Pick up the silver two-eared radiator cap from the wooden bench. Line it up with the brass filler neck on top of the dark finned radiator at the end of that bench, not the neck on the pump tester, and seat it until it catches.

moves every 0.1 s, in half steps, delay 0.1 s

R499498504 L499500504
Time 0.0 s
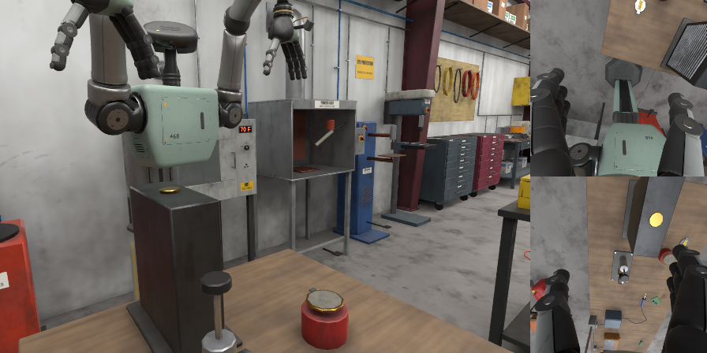C510 R433478392500600501566500575126t500425645i523574647m500574647r477574647e402416466 L512467497500600501433500425126t500576645i523426647m500426647r477426647e473411568

Li500498499r500498499
R500498504 Li500490495r500490495
L500498504i500486493r500486493
Li500481489r500480489
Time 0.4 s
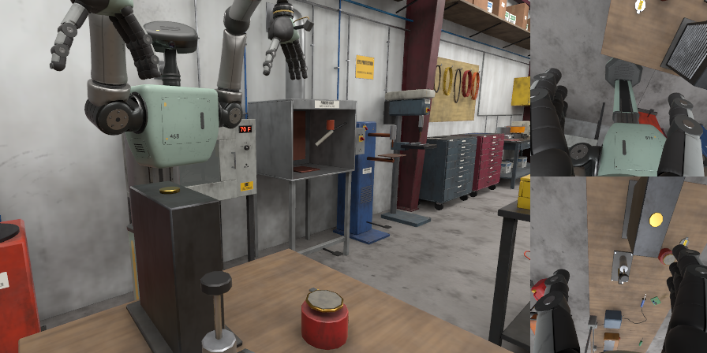C510 R433478392500600501566499575126t500425645i523574647m500574647r477574647e401416466 L512467496500600501433500425126t500576645i523421644m500426647r477421644e473411568

Li500485491r500485491
Li500488492r500487491
Li500491493r500492493
Li500494495
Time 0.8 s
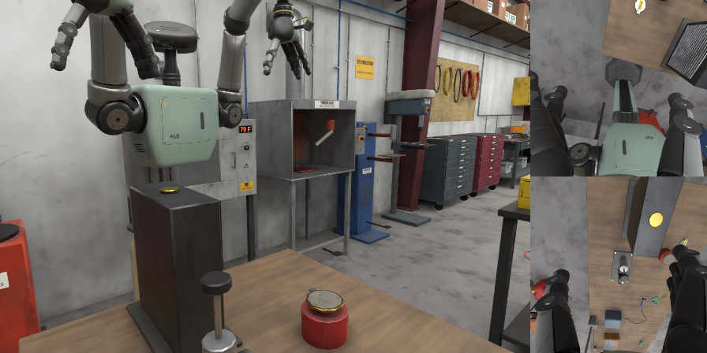C510 R434477392500600501566500575126t500425645i523574647m500574647r477574647e401416466 L512467497500600501433500425126t500576645i523402633m500426647r477402633e473411567

hold
L503512499498502499500t500496500m500504500
L506534491496504499500t500493500m500508500
L510562480495506496500t500490500m500510500
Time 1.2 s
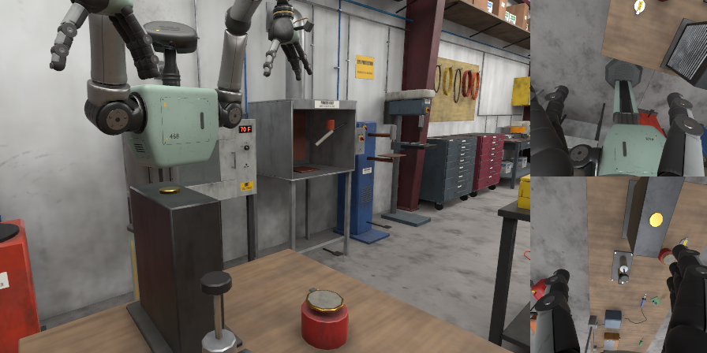C510 R433477392500600501566499575126t500425645i523574647m500574647r477574647e401416466 L512469496500600500433500426126t500573645i523398629m500429647r477398629e475411568

L516582470491508494500t500489500m500510500
L517596464490510494500t500491500m500510500e610542505
L517598464490510494500t500492500m500510500e601548495
L515598463490512494500t500494500m500511500e580544489
